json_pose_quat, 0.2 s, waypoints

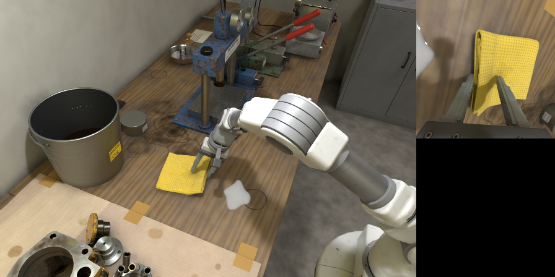R 574 -158 26, 34 7 -94, 92 19 34, 42. Camera 299 471 826, 27 -67 -69, -92 -40 3
{"arm": {"position": [0.574, -0.158, 0.026], "rotation": [0.109, 0.620, 0.765, 0.136], "gripper": 0.042}}

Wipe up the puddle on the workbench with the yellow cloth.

{"arm": {"position": [0.576, -0.158, 0.029], "rotation": [0.136, 0.615, 0.758, 0.170], "gripper": 0.039}}
